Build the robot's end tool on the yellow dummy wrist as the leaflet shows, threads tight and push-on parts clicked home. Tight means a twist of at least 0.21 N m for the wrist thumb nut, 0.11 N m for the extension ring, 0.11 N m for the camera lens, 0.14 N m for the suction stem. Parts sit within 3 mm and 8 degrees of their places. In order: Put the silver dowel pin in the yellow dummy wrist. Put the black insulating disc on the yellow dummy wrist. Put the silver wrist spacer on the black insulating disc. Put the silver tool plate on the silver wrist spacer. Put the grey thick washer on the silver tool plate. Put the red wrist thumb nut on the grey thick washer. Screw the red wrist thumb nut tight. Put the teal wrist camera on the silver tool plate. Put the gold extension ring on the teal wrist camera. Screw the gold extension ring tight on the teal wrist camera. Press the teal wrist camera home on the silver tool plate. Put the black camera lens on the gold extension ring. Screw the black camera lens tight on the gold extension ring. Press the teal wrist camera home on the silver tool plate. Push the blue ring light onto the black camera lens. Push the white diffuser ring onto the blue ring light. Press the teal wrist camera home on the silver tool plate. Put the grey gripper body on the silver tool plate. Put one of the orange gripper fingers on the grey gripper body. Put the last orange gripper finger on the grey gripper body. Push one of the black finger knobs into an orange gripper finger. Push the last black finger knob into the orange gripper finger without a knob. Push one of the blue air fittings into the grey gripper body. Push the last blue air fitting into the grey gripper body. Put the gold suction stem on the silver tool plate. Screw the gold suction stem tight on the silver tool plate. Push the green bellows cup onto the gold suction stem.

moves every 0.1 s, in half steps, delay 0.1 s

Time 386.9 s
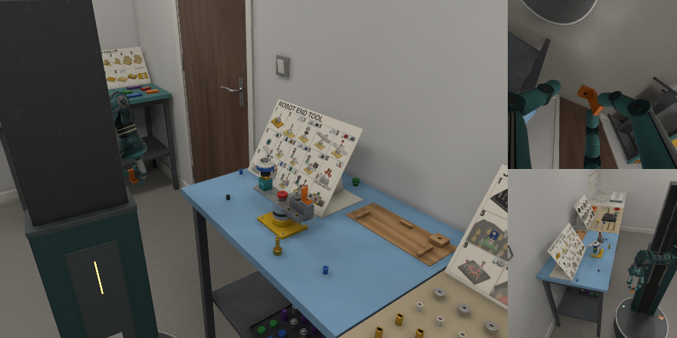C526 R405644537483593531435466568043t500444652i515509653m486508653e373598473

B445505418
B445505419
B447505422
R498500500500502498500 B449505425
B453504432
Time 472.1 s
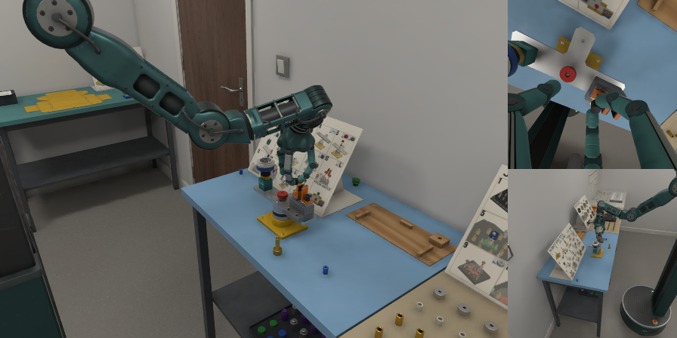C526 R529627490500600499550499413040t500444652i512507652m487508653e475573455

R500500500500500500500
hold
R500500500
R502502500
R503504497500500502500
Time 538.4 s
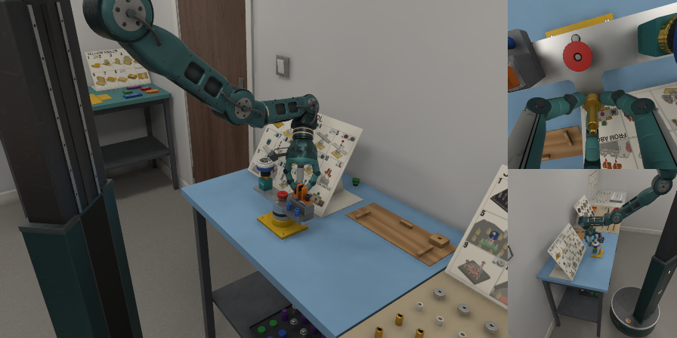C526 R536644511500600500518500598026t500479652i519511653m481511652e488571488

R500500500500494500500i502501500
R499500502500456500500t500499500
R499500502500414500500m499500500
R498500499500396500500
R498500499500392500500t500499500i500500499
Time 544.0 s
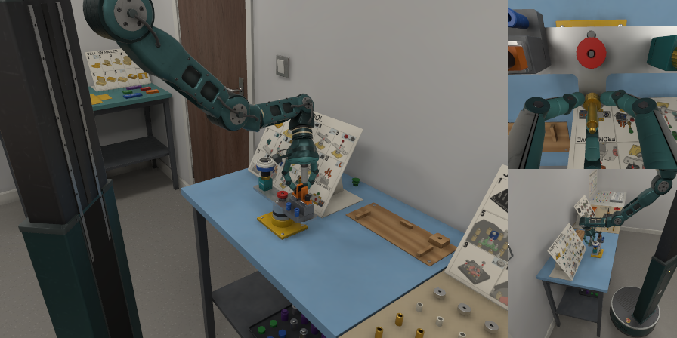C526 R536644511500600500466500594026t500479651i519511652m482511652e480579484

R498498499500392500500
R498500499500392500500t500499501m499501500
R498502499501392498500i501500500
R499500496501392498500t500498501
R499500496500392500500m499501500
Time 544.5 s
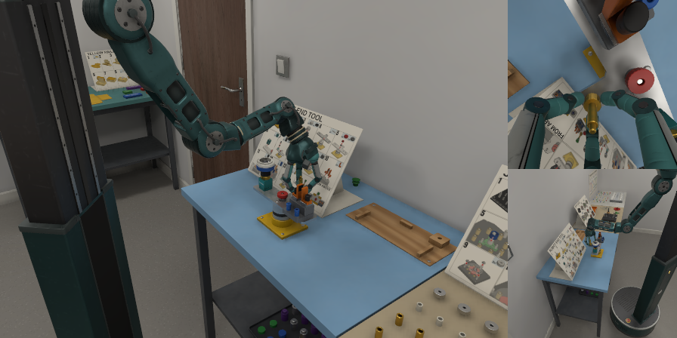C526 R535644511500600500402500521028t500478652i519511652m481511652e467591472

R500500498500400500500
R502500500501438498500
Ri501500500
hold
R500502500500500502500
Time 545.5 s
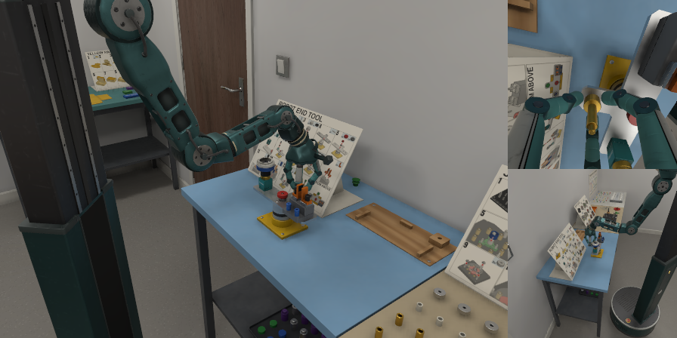C526 R536644510500600501404500473026t500479652i519511652m481511653e465593467

Rt500505500i496498500m504497500
Rt500500499i496498501m500500499
Rt500502499i499499500m502499499
R500502500500508500500t500506498i495497497m507496497
R498502500500544500500t500509497i492495495m511494495
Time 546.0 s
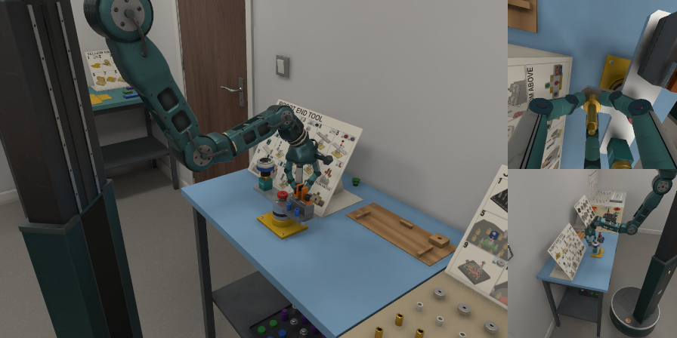C526 R536644510500600501403500475021t500481653i516509653m482510653e465593467

R498502500498584500500
R499502502498604500500
R499500502500608500500t500509496i491495495m511493495
R500500502500608500500t500510495i489494494m512493494
R500500502500608500500
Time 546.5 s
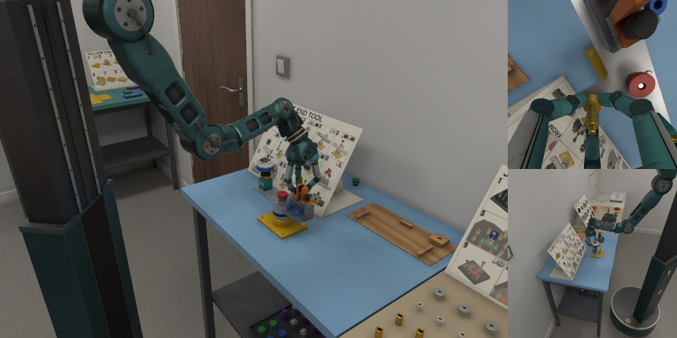C526 R535644510500600501421500561019t500483652i515509652m483510652e472587477

R500500502498610500500m513492494
R501500504499608502500m513492494
R501500504500608502500m512492494
R501500504500602500500
R502498501500564502500
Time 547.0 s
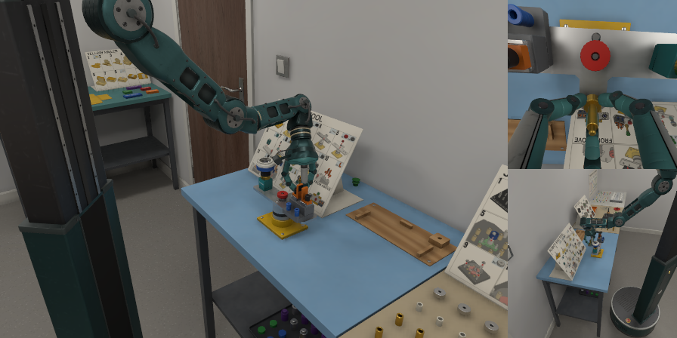C526 R535644511501600500508500600019t500483652i516509652m484509652e486573487

R502498501500522502500
R502500501500504502500
hold
hold
Rt500507497i491495496m509495496
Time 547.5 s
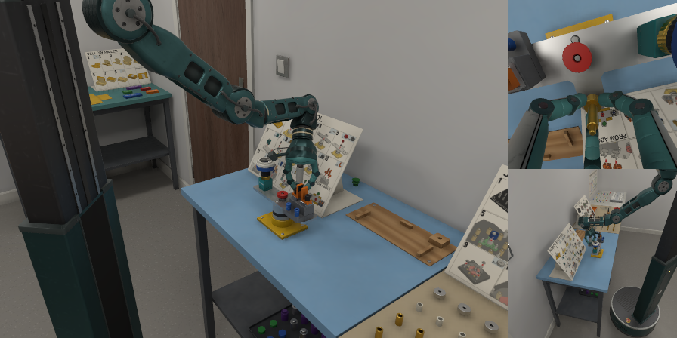C526 R535644511500600500518500598020t500482652i516509652m484509652e488571488

Rt500502499i497498499m503498499
Rt500499500i501500500m499500500
Rt500499500m499501500
R500500502t500498500i501501500m498501500
Rt500498500i502501500m498501500
R500500500t500498500m498501500
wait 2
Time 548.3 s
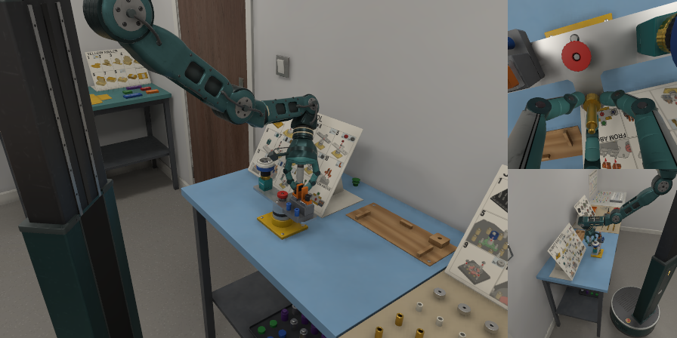C526 R536644511500600500518500598027t500478653i519511652m481511653e488571488

Rt500499500
R500500500500492500500i501501500
R500500500500454500500t500499500
R500502500500414500500
R498502499500396500500
R498498499500392500500
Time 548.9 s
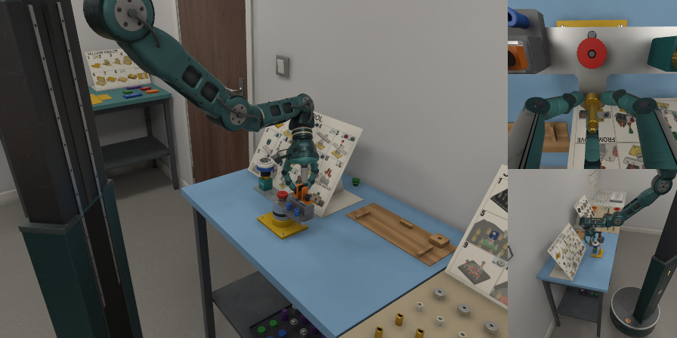C526 R536644511500600500466500594029t500477653i520512652m480511653e480579484

R498498499500392500500
R498500499501392498500
R500502498501392498500
R500502498500394500500
R500500498500394500500
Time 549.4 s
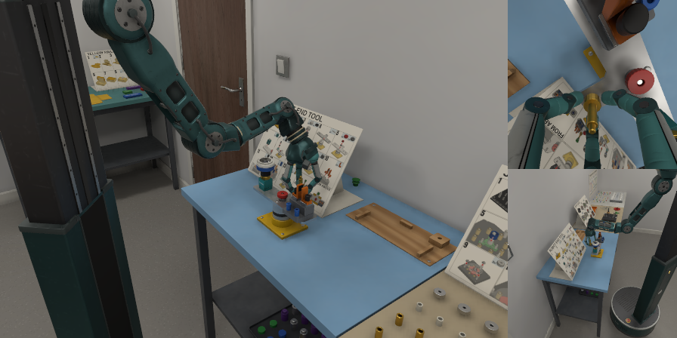C526 R535644511499600500402499521029t500477653i520512652m480511653e468591473

R500500498502400500500
R501500498501438498500
R501500498500478498500
R500500500500496500500
hold
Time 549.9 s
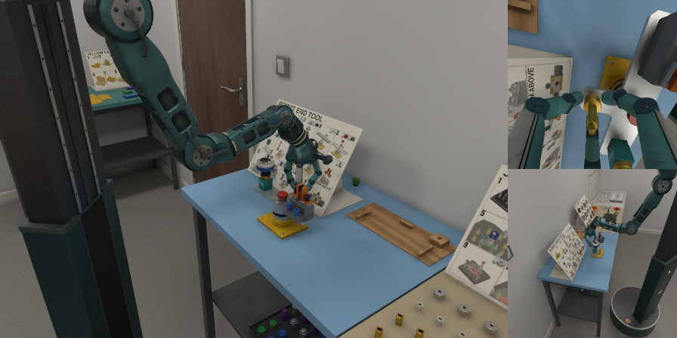C526 R536644510501600500404501472029t500477653i520512652m480511653e465593467

hold
Rt500503500i498499500m503498500
Rt500505500i496498500m505497500
Rt500505500i496498500
Rt500505500i496497500m501500500
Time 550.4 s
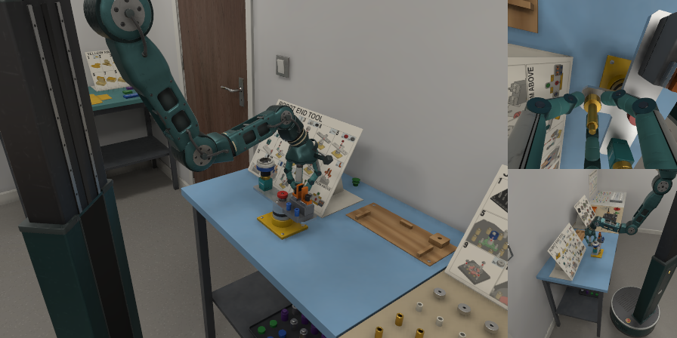C526 R536644511500600500404500473023t500480653i518510653m482510653e465593467

Rt500500499i495497500
Rt500503498i496498498m506497497
R500500500500508500500t500507497i492496496m511494495
R498502500500546502500t500508497i492495495m512493495
R498502500500584502500m511494495
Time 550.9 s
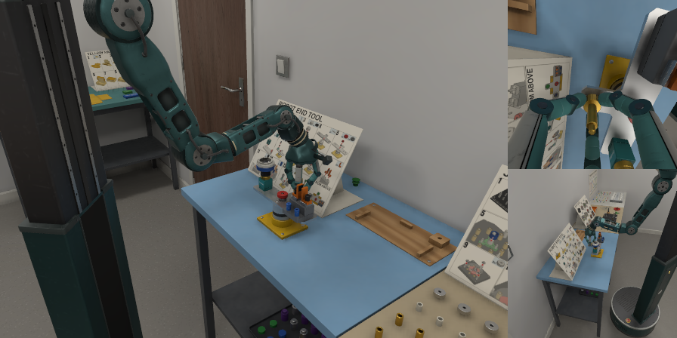C526 R535644510500600500401500487020t500482652i516509652m484509653e466592469

R500502500500604500500t500508497
R500502502498608500500t500509496i490495495m512493494
R500502502498608500500t500509496i489494494m513492493
R500502502500608500500t500510496i488493494
R501500504500610500500m513492493
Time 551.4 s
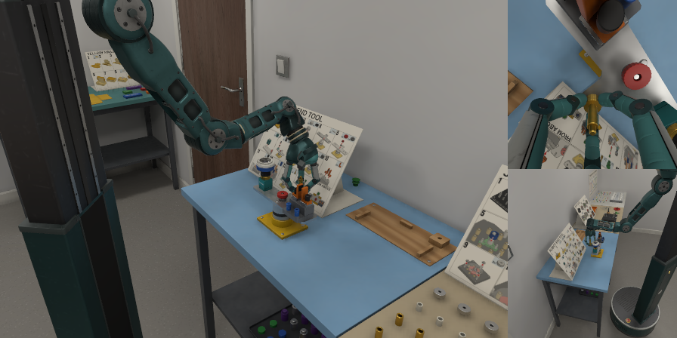C526 R536644510500600501435500576019t500483652i516509652m484509652e474585480

R501500504498608500500
R503502503499608502500
R503502503500600502500
R502500501500564500500
hold
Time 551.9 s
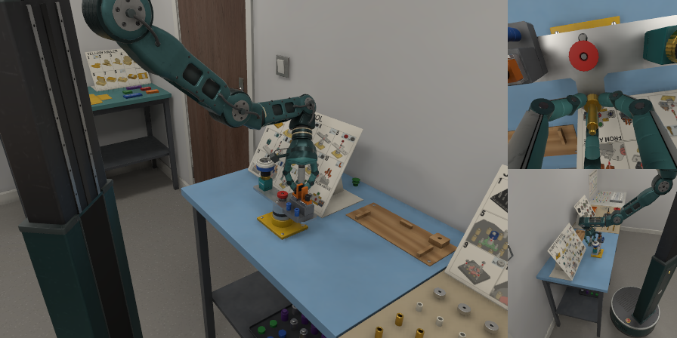C526 R535644510501600499516501599019t500483652i516509652m484509652e488571488

hold
R503500503502500501500
hold
hold
Rt500507497i491495496m510494496
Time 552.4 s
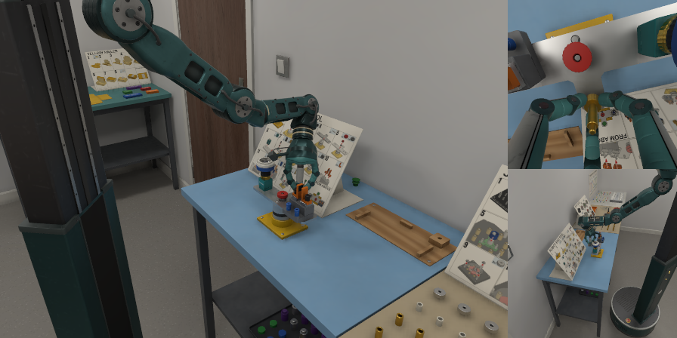C526 R535644511500600499518501598020t500482652i516509652m484509653e489570488

Rt500502499i497498499m503498499
Rt500499500i501500500m499500500
Rt500499500m499501500
R502502501t500498500i501501500m498501500
Rt500498500i502501500m498501500
Rt500497500i503502500m497501500
Ri502501499
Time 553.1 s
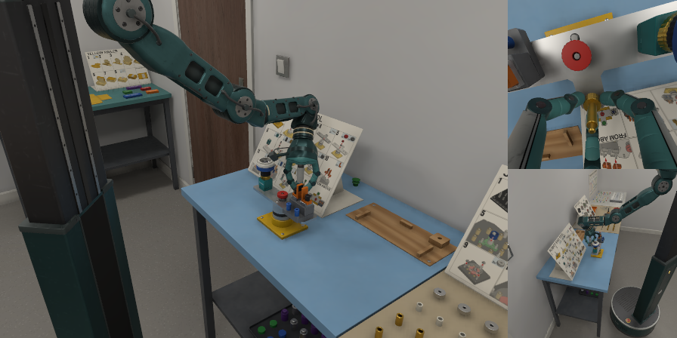C526 R536644511500600500518500598028t500478653i519511653m481511653e489570488

hold
hold
R500500500500492500500
R500500500500454500500i500500501
R498500500500414500500
R496500499500396500500
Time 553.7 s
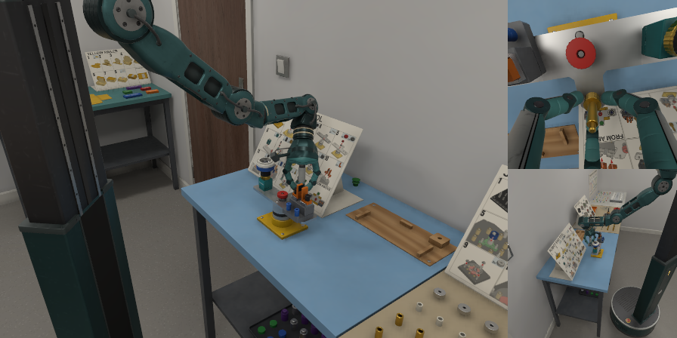C526 R536644511500600500495500600030t500477653i520512652m480512653e483576486

R498500499500394500500
R498500499500392500500
R498500499500392500500
R498502499502392500500
R500502498502392500500
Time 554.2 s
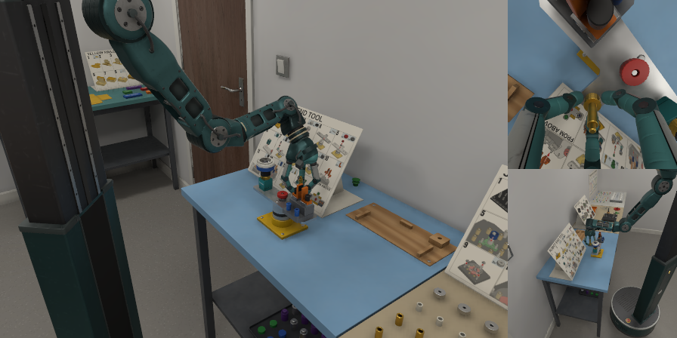C526 R536644511499600500413499549029t500477653i520512653m480512653e470589475

R499500496501392498500
R500500498501400498500
R500500498500438498500
R501500498500478500500
R500500500
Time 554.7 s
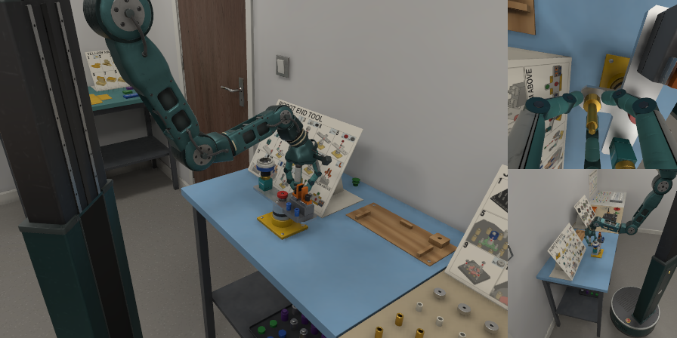C526 R536644510500600500404500472029t500477653i520512653m480512653e465593467

hold
hold
hold
Rt500506500i495497500m505497500
hold
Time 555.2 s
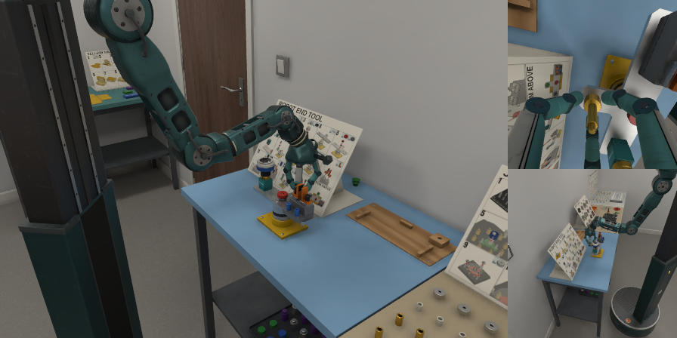C526 R535644511500600500404500473024t500480653i518510653m482510653e465593467

Rt500506500i495497500m505497500
Rt500502499i498499499m502499499
Rt500505498i494496497m506496497
Rt500509496i489494494m511494494
Rt500512495i486492493m514492493
Rt500511495
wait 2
R500500500500524500500
R500502500500568500500
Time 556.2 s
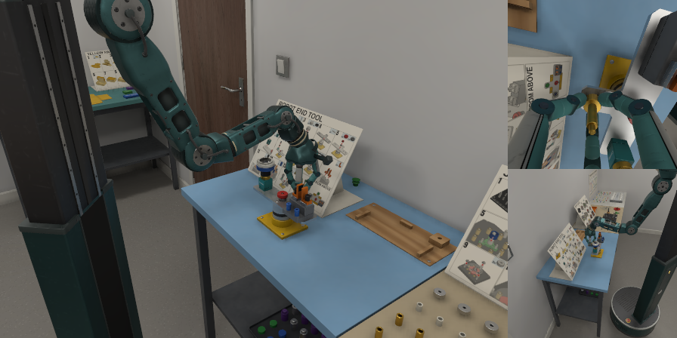C526 R535644511500600500402500479019t500482653i515509653m484509653e465593468

R500502500500598500500
R500502502500606500500
R500500502500608500500
R500500502500608500500
R503502503498608500500
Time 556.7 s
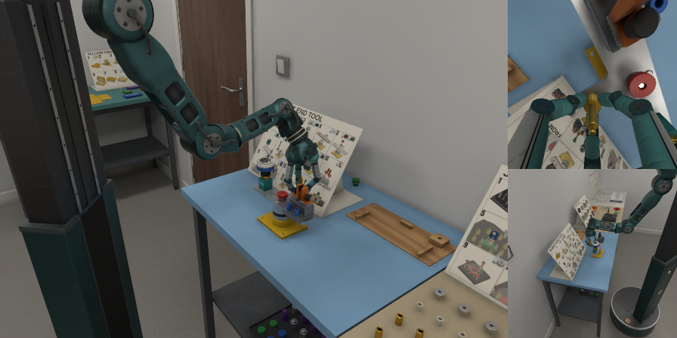C526 R535644511500600501421500561019t500482653i515509653m484509653e473586479

R503502503499608502500
R503500503500608502500
R503502503500608500500
R503500503500584500500
R502500501500540502500
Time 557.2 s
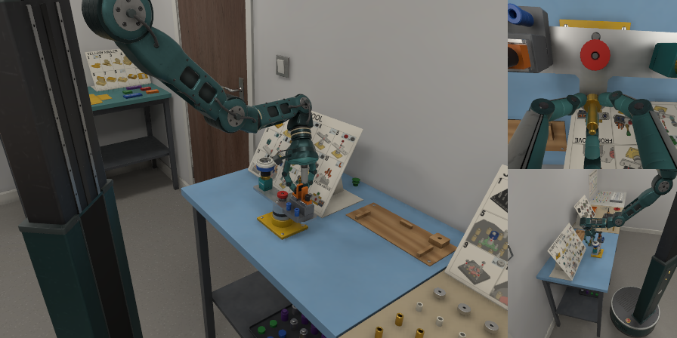C526 R536644511501600499508501600019t500482653i516509653m484509653e487572488

hold
R503500503502502500500
hold
hold
Rt500505498i493496497m507496497
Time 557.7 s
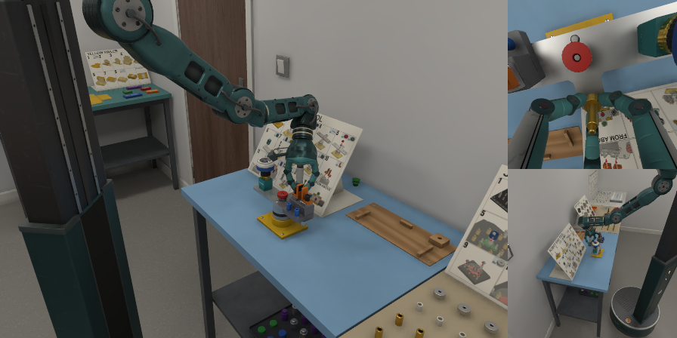C526 R536644511501600499518501598021t500481653i517510653m484509653e489571488

Rt500499500i499500500m501500500
Ri501500500m499500500
Rt500499500i501501500m499501500
Rt500499500i502501500m498501500
Rt500498500i502501500m497502500
Rt500497499i503502499
Rt500497499m498501500
hold
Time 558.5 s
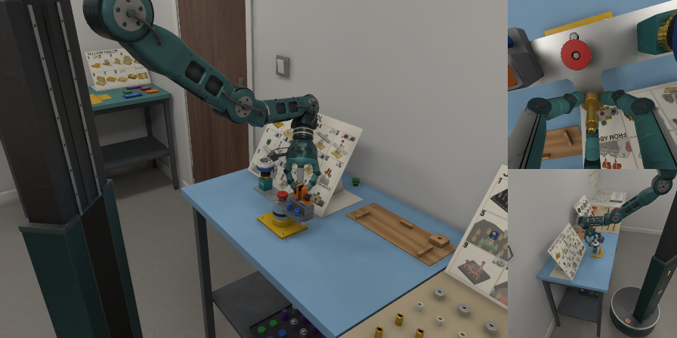C526 R536644511501600500518500598029t500477653i520512652m480511653e489570489

R500500498t500499500
R500500498500476502500t500501500
R500502500500432502500
R498502500500402500500i499500500
R496500499500392498500
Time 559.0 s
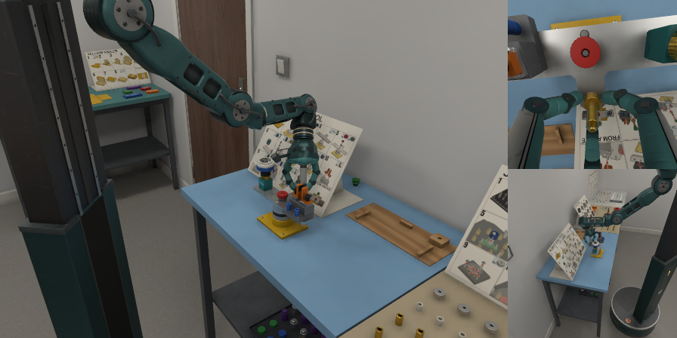C526 R536644511499600500485500599030t500477652i521512652m480512653e482578486

R497498497500392498500
R497500497500392500500
R500500498500394500500
R500500498500392500500
R500500498502392500500
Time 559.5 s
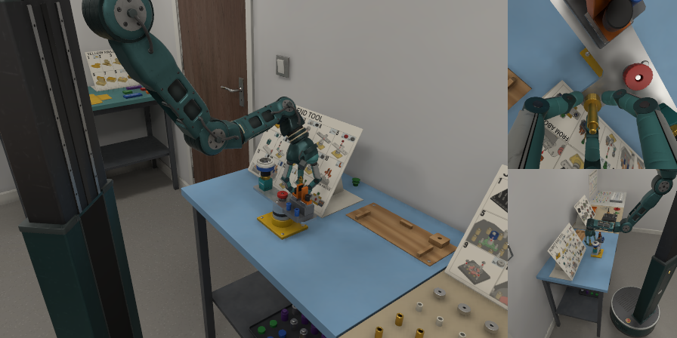C526 R536644511499600500408500540030t500477652i520512652m480512653e469590474

R500502498502392500500
R500500498501416498500
R500500498501460498500
hold
hold
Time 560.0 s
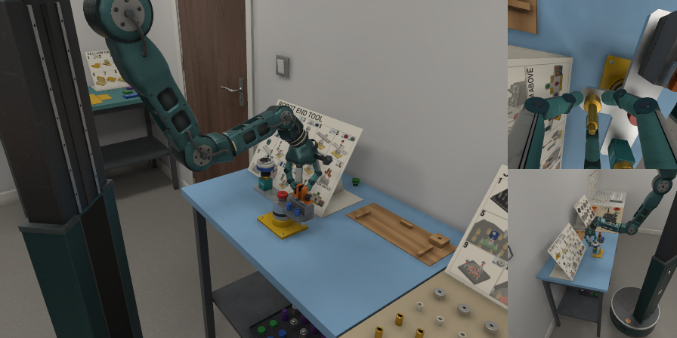C526 R536644510501600500404501472030t500477652i520512652m480512653e465593467

hold
R500500500t500505500i496498500m505497499
hold
Rt500505500i496498500m505497500
Rt500505500i496498500m500500499
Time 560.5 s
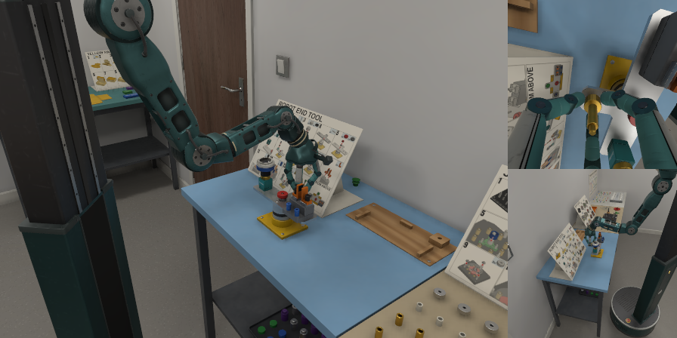C526 R536644511500600501404501473023t500481653i517510652m483510653e465593467

Rt500501500i499499500m502499499
Rt500504498i494497497m507496497
Rt500507496i491495495m511494495
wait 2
Rt500506497
R500500500500524500500
R500500500500566502500
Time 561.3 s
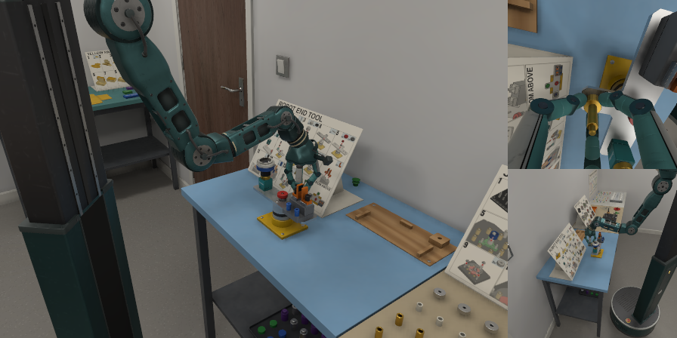C526 R536644511500600501402500480020t500482652i516509652m483510652e465593468

R500500500499596502500
R500500502498608500500
R500500502500610498500t500508497i491495496m511493495
R500500502500608498500i489494495m512493494
R501500504500608500500t500509496i488494494m513493494
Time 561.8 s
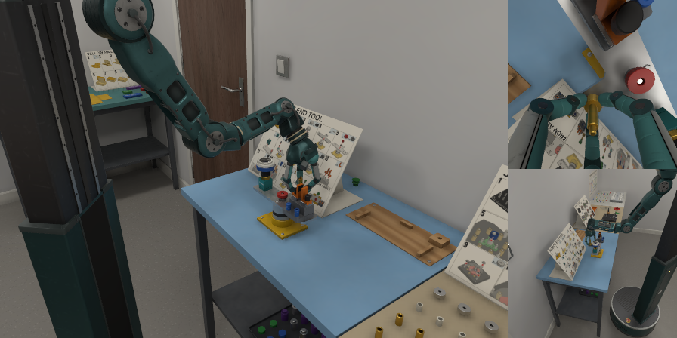C526 R536644511501600500435500576020t500483652i516509652m484509652e473586479

R503500503500608502500
R503500503500608502500
R503500505500608502500
R503500503500584500500
R503500503500542500500
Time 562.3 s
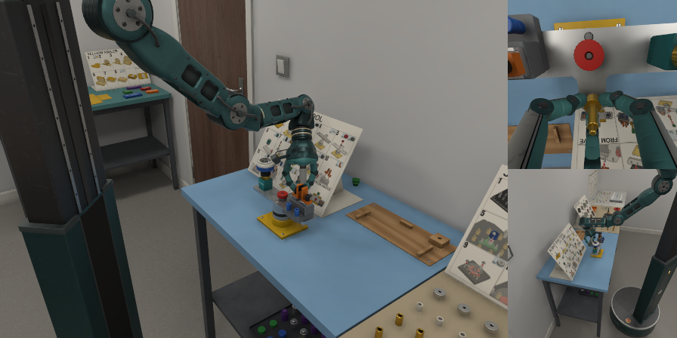C526 R536644510501600499513501599019t500483652i516509652m484509652e487572488

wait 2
Rt500507497i491495495m509495495
Rt500502499i497498499m503498499
Rt500499500i501500500m499500500
Rt500499500
Rt500498500i501501500m498501500
Rt500498500i502501500m498501500
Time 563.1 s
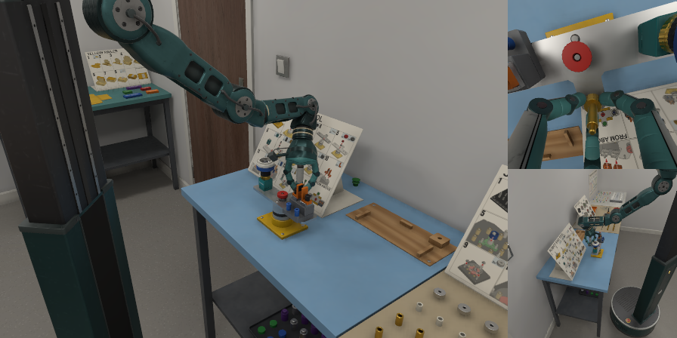C526 R536644511501600499518501598023t500480652i518510652m483510652e489570489

R502500501m498501500
Rt500499500
R500500500500492502500t500499499
R498500500500454502500
R498502500500414500500m499501500
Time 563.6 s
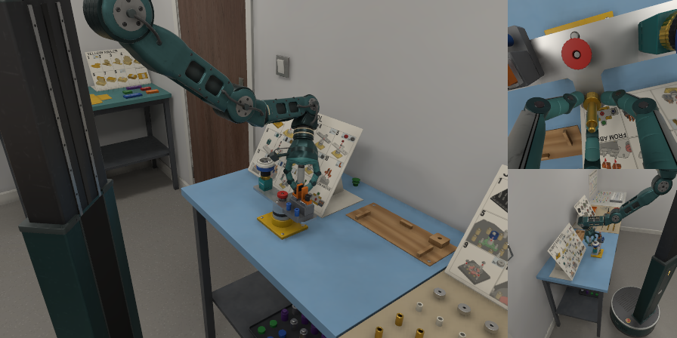C526 R536644511500600500512500599027t500478652i519511652m481511652e487572488

R498502499500396500500
R498500499500392500500t500500501
R498498499501392498500
R498500499501392498500
R497502497500394500500
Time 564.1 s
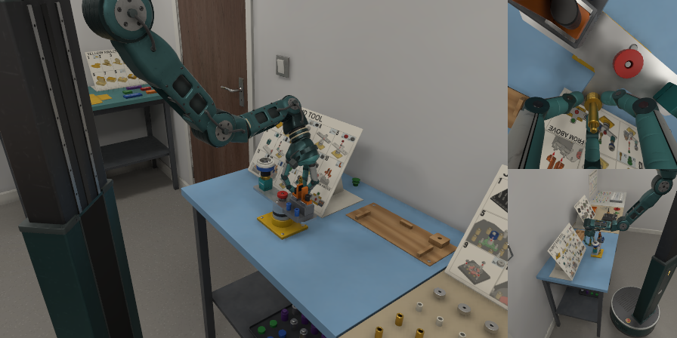C526 R536644511500600500424500565029t500477652i520511652m480511653e472587477

R497500497500392500500
R500500498500392500500i501500500
R500500498500400498500t500499500
R501500498501438498500
R500500498502478500500
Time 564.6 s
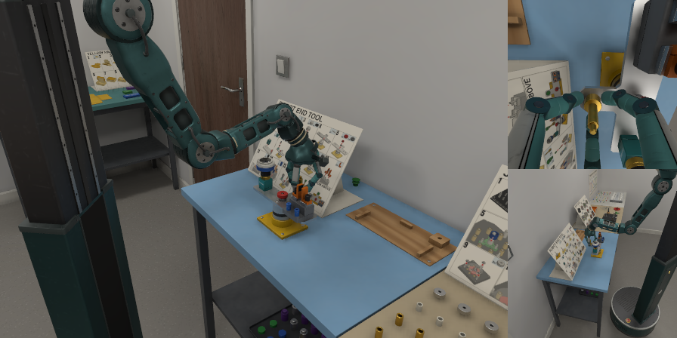C526 R535644511500600500403500477029t500477653i520512653m480511653e465593468

R500500500
hold
hold
R500500500500500500500
Rt500505500i496497500m504497500
hold
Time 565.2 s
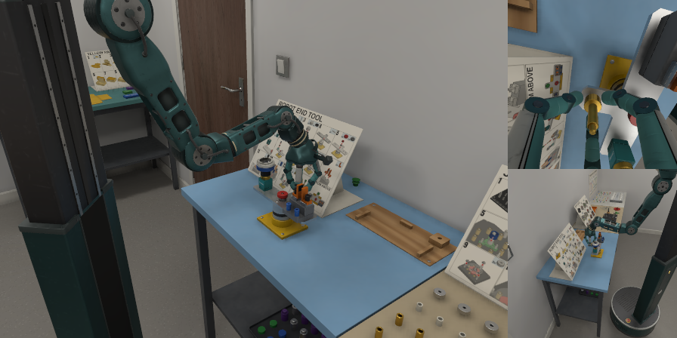C526 R536644511500600500404500473028t500477653i520511653m481511653e465593467

Rt500505500i495497500m505497500
Rt500505500i495497500m501500500
Rt500502499i497498498m504498498
Rt500506497i492495496m508495496
Rt500507496i491495494m511494494
Ri491495495m510494495
hold
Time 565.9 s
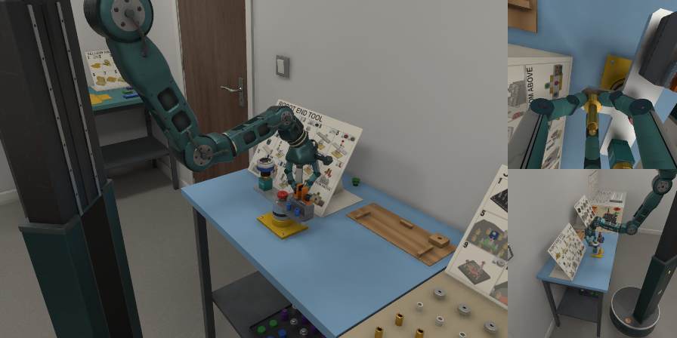C526 R536644511500600500404500473020t500482652i516509652m484509652e465593467

hold
R500500500500524500500
R500500500500566502500
R500500500500596502500t500507497i491495495
R500500502498608500500t500508497i490494495m511494495
R500500502498610499500t500509496i489494495m512493494
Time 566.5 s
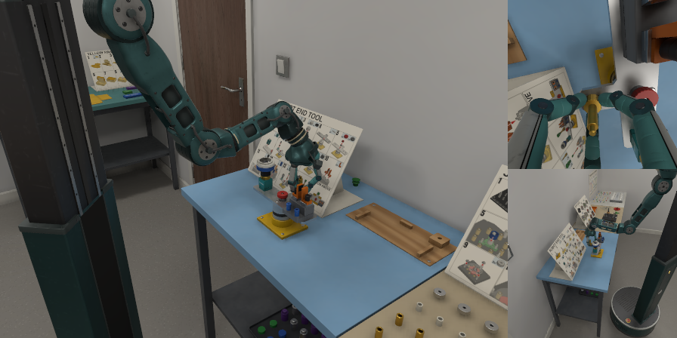C526 R536644511499600501406499535020t500482652i516509652m484509652e469590474

R500500502500608498500i488493494
R501500504500608500500m512493494
R503500503500608502500
R503500503500608502500
R503500505500608502500
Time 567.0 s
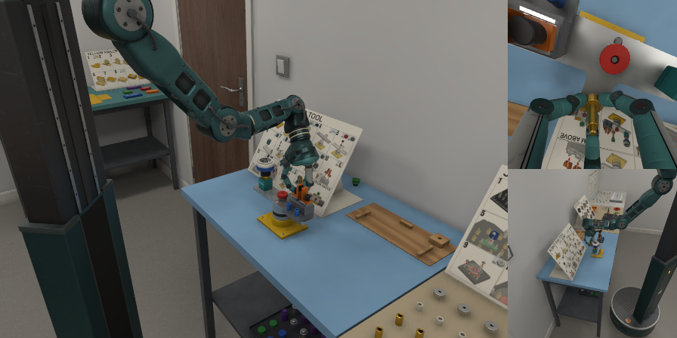C526 R536644511501600500480500598019t500482652i516509652m484509652e482578485

R503500503499584502500
R503500503499540502500
R503500503500510500500
R503500503502502500500
hold
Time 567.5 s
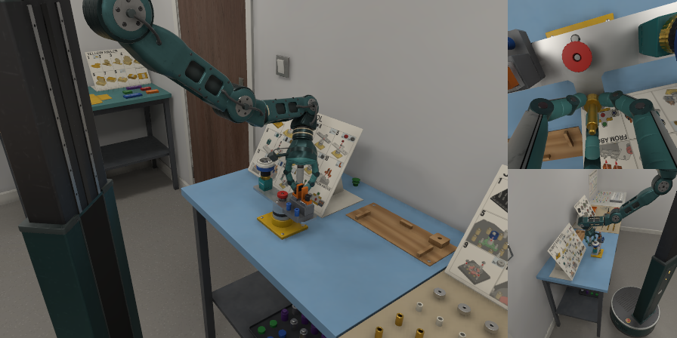C526 R536644511501600499518501598019t500482652i516509652m484509652e489570489

hold
Rt500505498i494496497m506497497
Rt500499500i499500500m500500501
Ri501500500m499500500
Rt500499500i501501500m499501500
Rt500499499i502501499m498501499
Rt500498500i502501500m497502500
Ri502501500
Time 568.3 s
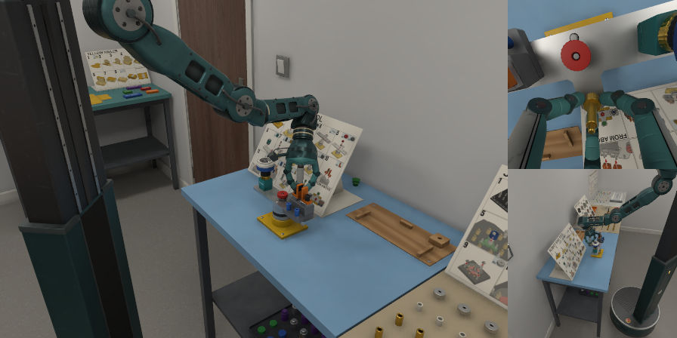C526 R536644511501600499518501598026t500478652i519511652m482510652e489570489

R500500500t500499500
R500500500500476500500
R500500500502432500500
R498502499500402502500
R495500497500392500500
